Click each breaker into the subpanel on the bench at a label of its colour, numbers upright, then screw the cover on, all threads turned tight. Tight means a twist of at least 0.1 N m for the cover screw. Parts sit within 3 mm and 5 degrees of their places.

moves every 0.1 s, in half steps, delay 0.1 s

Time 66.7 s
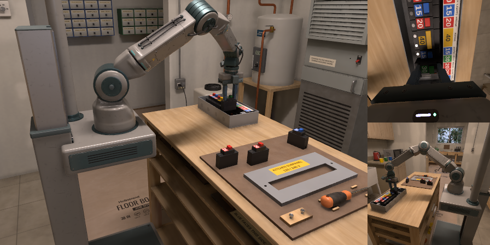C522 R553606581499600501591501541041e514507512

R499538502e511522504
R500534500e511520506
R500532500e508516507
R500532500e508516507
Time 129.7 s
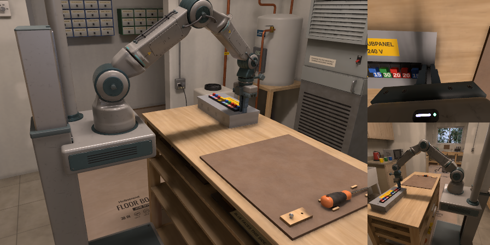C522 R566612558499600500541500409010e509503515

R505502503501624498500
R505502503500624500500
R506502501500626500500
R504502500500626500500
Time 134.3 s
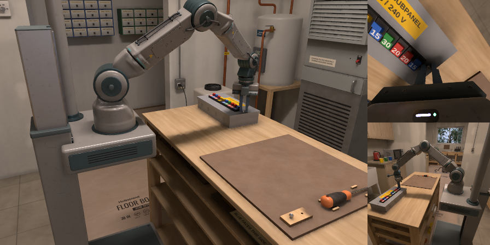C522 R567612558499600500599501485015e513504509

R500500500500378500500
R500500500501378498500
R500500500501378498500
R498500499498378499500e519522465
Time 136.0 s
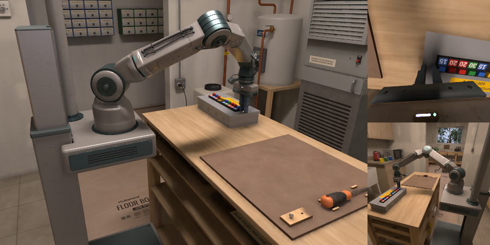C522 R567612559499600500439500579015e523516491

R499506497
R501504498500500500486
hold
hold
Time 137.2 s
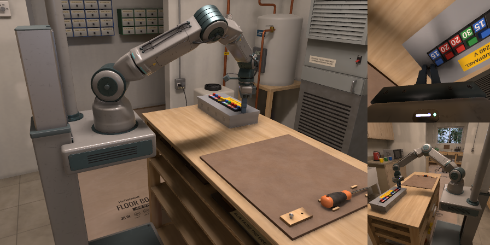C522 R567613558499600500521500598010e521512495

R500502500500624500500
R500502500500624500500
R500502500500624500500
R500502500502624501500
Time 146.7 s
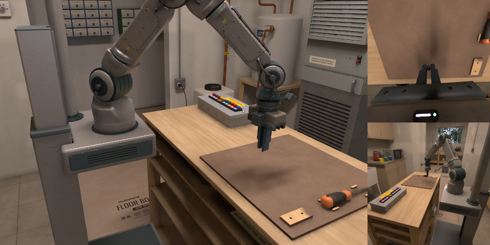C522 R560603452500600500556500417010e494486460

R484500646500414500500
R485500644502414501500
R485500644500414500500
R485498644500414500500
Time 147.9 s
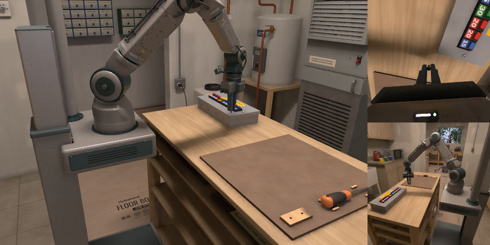C522 R548602543499600500558501581010e506492489

R484500646501414498500
R485500644500414500500
R486498643500414500500
R483498643501414498500
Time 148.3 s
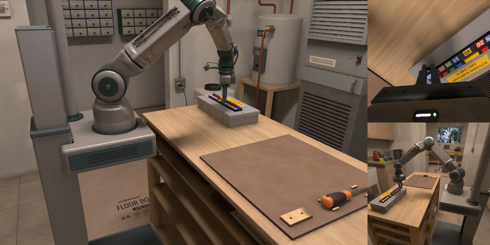C522 R545602569499600500508500600010e511500500

R483500643501412498500
R485500644501412498500
R486500643502414501500
R485500635502420501500
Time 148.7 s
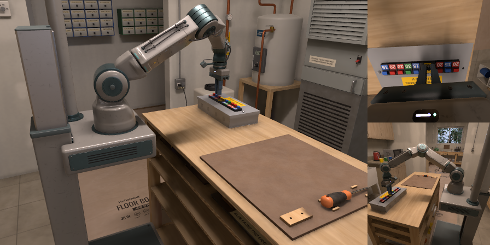C522 R541602599500600500449500586010e515514520

R486502620501428498500
R490516586501448498500
R495530547501470498500
R500532516503488499500
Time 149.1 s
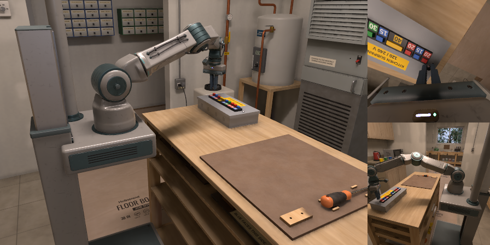C522 R537603623499600500414499551010e510529540

R503522504
R502510501
R500504500
hold
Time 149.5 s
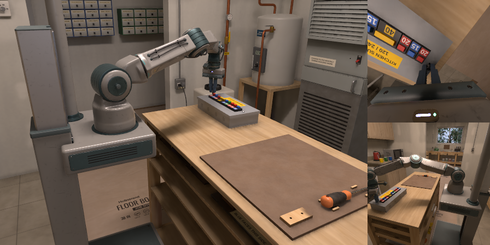C522 R537608625499600501411499546010e510532542

hold
R498504499
R496508500
R497512501
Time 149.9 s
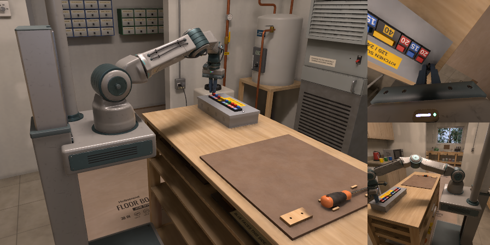C522 R537609625499600501411499546010e510532542

R500512500
hold
hold
hold
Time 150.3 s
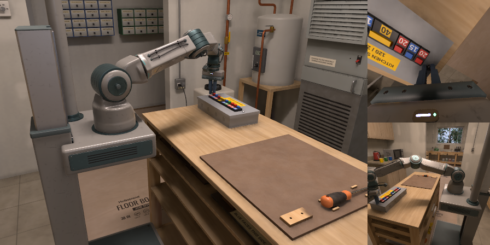C522 R537611625499600501411499546010e510533543

R500504500
R500508500
R500512500
R500510500498508499500
R500506500500548500500e500502504
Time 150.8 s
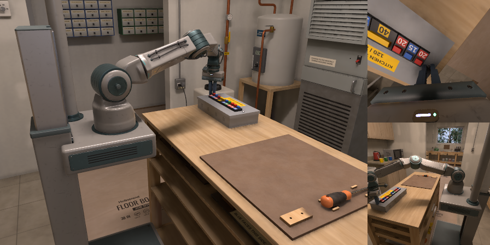C522 R537613625500600500412500548010e510534543

R501504498500592500500
R500504500502618501500
R497504501499624502500
R498504499501626503500e493492508
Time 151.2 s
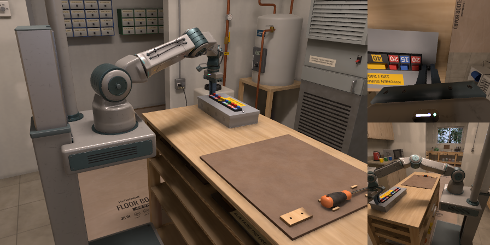C522 R537613625500600501456499590010e509533544

R498504499499626502500
R497504501500624500500
R497504501500624500500
R499504502502624501500
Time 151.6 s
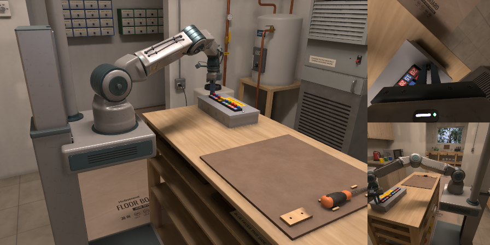C522 R537613625500600500541500591010e507530545

R499504502501626503500
R499504502501626503500
R500504500499624502500e486492508
R499504502500624500500
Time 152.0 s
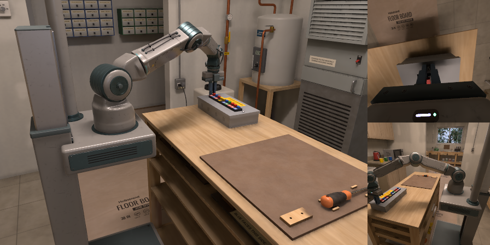C522 R537613625499600500596501527010e503528547

R499504502500624500500
R499504502502624501500
R499504502502624501500
R499504502501626503500
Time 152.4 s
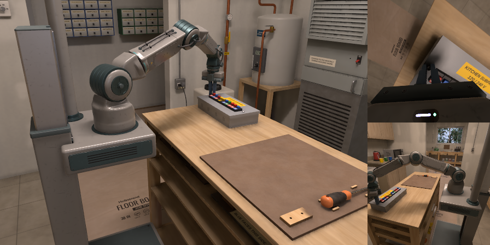C522 R537613625500600500583501444010e500525550

R500504500499626502500
R498504499501624503500e489496512
R497504501502624501500
R497504501502624501500
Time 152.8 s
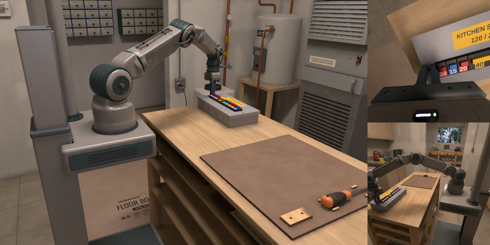C522 R537613625499600500510500400010e496524552

R497504501499624502500
R499504502499624502500
R499504502501624503500
R497504501502624501500
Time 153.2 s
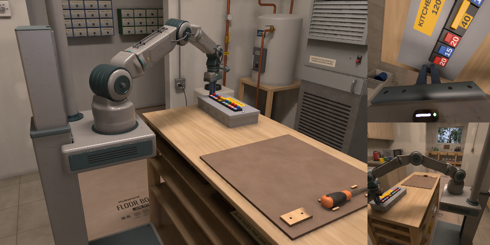C522 R537613625500600500430500428010e492523555

R497504501502624501500
R497504501499624502500
R497504501499620502500e486504513
R499504502500594500500
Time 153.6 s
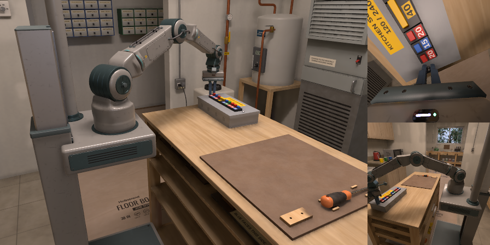C522 R537613625500600500400500507010e488522558

R499504502502564501500
R499504502502546501500
R498506499499542502500e475508521
R496508498499542502500e447520542
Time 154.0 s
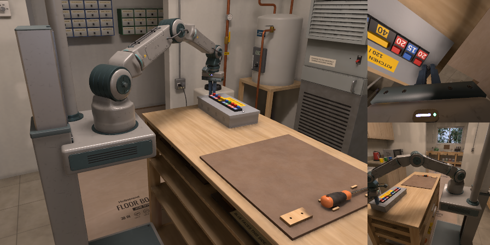C522 R537613625500600501414499551010e486523560

R497506501499536502500e440530547
R496506503500522500500
hold
hold
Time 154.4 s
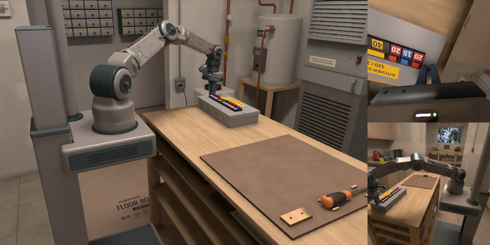C522 R537613625500600500427500568010e477526567

R497504501499498502510
R499506497499498502505
hold
hold
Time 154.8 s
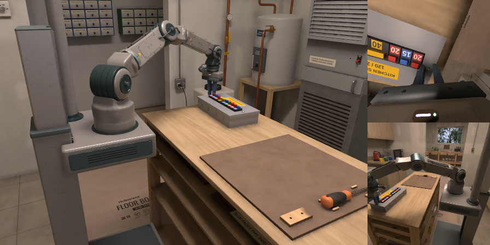C522 R537613625500600500427500568015e477526567

R500498500500488500500
R500494500500470500500
R500494500500434500500
R500496500501400498500
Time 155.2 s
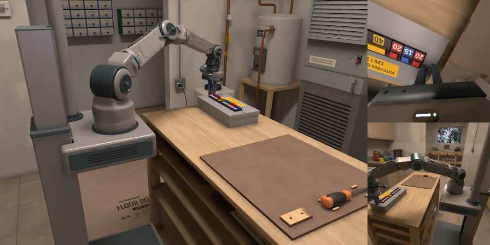C522 R537612625499600500418500557015e477526566

R500498500501382498500
R500498500501378498500
R500500500500378500500
R500500500500378500500
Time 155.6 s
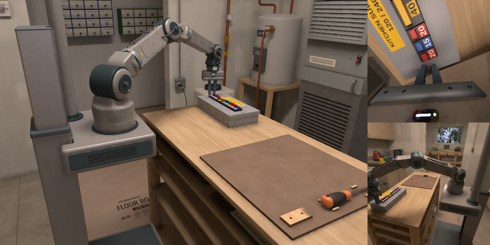C522 R537612625500600500402500479015e480524564

R500500500501378498500
R500498500501378498500
R498498499499378497500
R501500498498378499500
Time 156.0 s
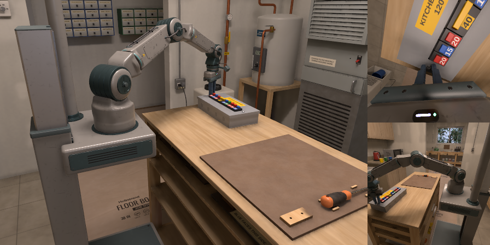C522 R537612625500600501451500413015e484522561

R500500500500378500500
R501500498500378500500
R500500500501378498500
R498500499501378498500
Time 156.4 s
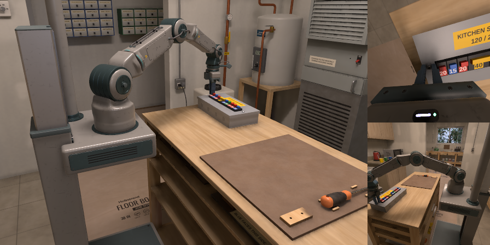C522 R537612625499600500535500406015e488522558

R500500500499378497500
R500500500498378499500
R500500500498378499500
R500500500500378500500
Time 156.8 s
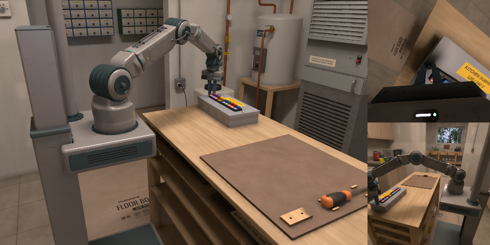C522 R537612625500600500597500475015e493523555

R500500500501378498500
R498500499501378498500
R498500499501378498500
R501500498498378499500
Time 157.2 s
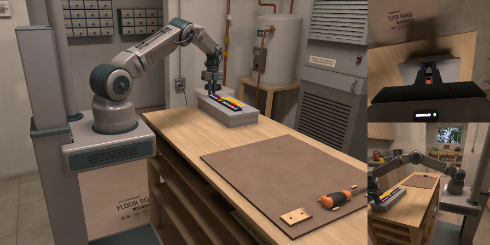C522 R536612625500600501582500557015e497523552

R500500500498378499500
R500500500500378500500
R500500500501378498500
R501500498501378498500
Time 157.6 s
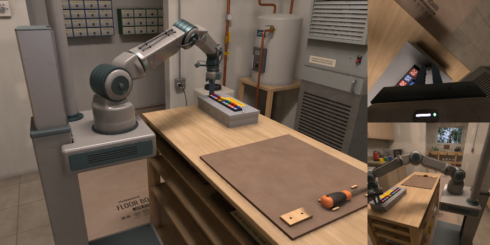C522 R536612625499600500521500598015e499525550

R498500499501378498500
R498500499500378500500
R500500500498378499500
R500500500499386497500
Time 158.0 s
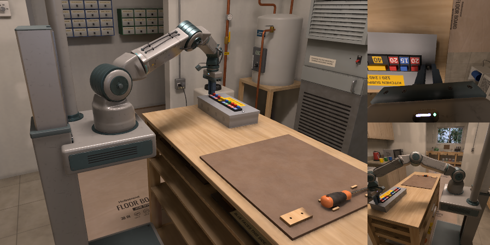C522 R536612625499600500432500573015e504527547

R500500500501424498500
hold
hold
hold
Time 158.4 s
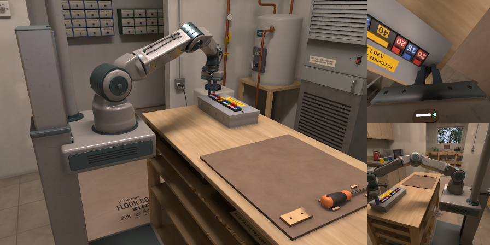C522 R536612625500600501411500546015e505528546

R503502499
hold
R503504499
R501504498499500502485
hold
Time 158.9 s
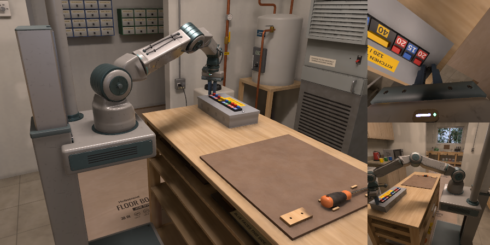C522 R537612625500600501412500547015e505528546

hold
hold
R500502500500508500500
R500502500500548500500
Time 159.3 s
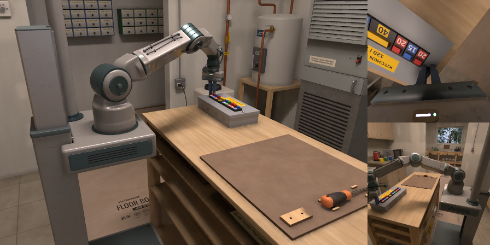C522 R537613625499600500412499547009e505529547

R500502500500592500500
R500502500500618500500
R500502500500624500500
R500502500500624500500
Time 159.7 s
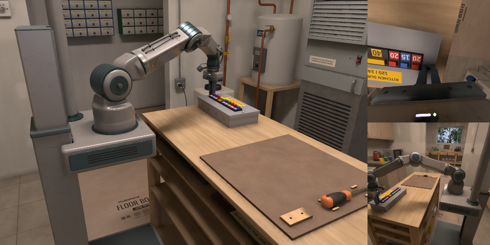C522 R537613625500600500447500585009e503527548

R500502500501624503500
R500502500501624503500
R502502501499624502500
R502502501500624500500
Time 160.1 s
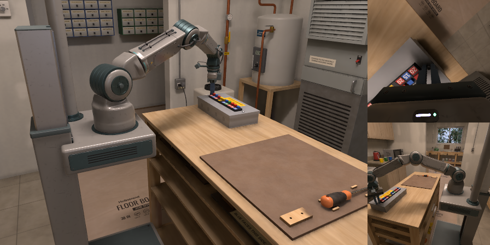C522 R537613625499600501531500595010e500525550

R502502501500624500500
R502502501500624500500
R502502501500624500500
R502502501502624501500
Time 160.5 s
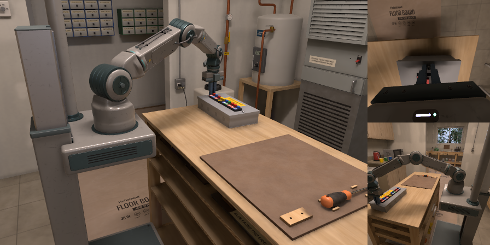C522 R537613625500600500593500537010e496523553

R502502501501626503500
R502502501501626503500
R504502502499624502500
R504502502500624500500
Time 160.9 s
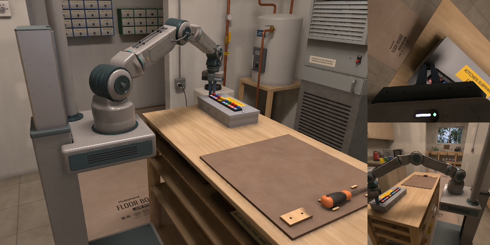C522 R537613625499600500588501453010e492523556

R504502502500624500500
R504502502500624500500
R504502502500624500500
R504502502500624500500
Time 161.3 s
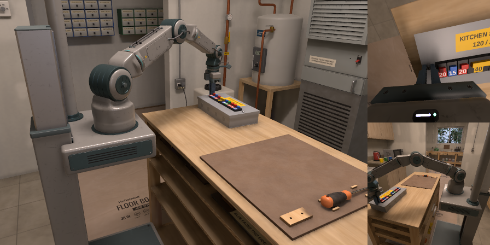C522 R537613625499600500510500400010e487523560

R504502502502624501500
R504502502502624501500
R504502500502626501500
R504502500500626500500
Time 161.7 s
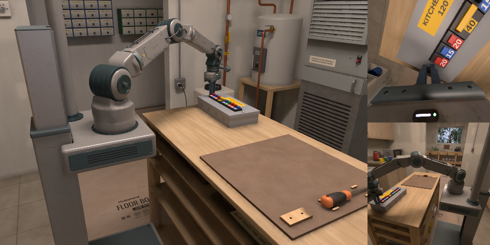C522 R537613625499600500430499428010e483524562

R503502499500624500500
R503502499500624500500
R503502499500624500500
R503502499499624502500
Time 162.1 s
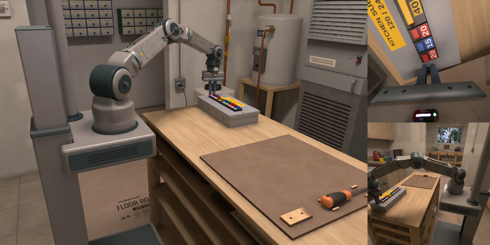C522 R537613625499600500400499497010e480525564

R503504499499616502500
R503502499500576500500
R503502499501532498500
hold
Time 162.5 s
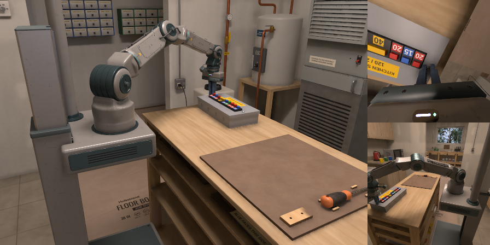C522 R537613625499600500424500565010e477527566

hold
R502504501500500500510
R500504500500500500505
hold
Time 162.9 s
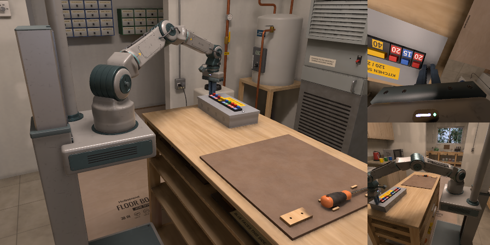C522 R537613625500600500427500568018e477527567

R500502500502496501500
R497498501500486500500
R499494502500470500500
R499494502500436500500
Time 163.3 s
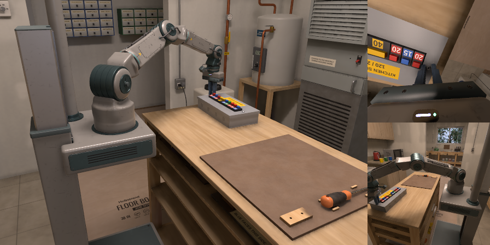C522 R537613625500600500423500564015e477526566

R501496498501402498500
R501498498501382498500
R500498500501378498500
R500500500500378500500
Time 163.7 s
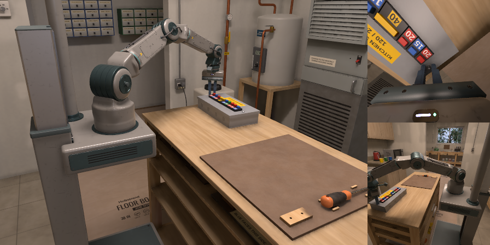C522 R537612625500600500401500512015e479524564

R500500500500378500500
R500500500501378498500
R500498500501378498500
R498498499499378497500
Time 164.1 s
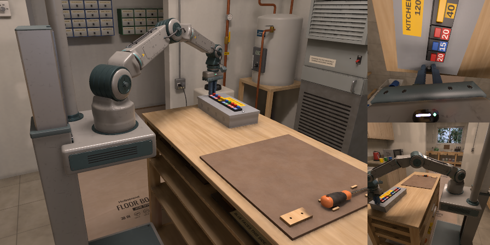C522 R537612625499600501426500432015e483523562

R501500498498378499500
R500502500500378500500
R501502498500378500500
R500500500501378498500
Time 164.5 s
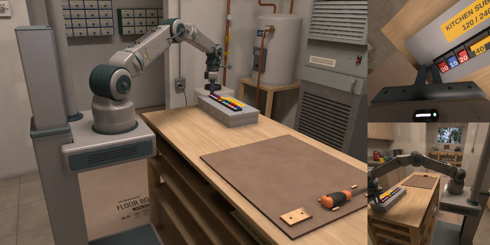C522 R537612625499600500503500400015e487522559

R500498500501378498500
R500500500499378497500
R501500498498378499500
R498500499498378499500
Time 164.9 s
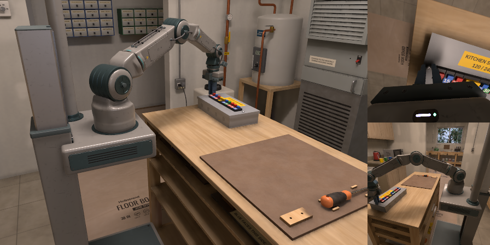C522 R537612625500600501578500437015e491522556

R500500500500378500500
R500500500501378498500
R501500498501378498500
R498498499501378498500
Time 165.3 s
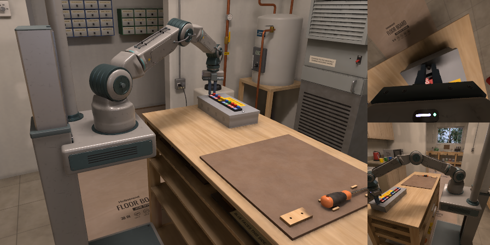C522 R537612625499600500598500518015e495523553

R500500500498378499500
R500500500498378499500
R500500500500378500500
R501500498501378498500
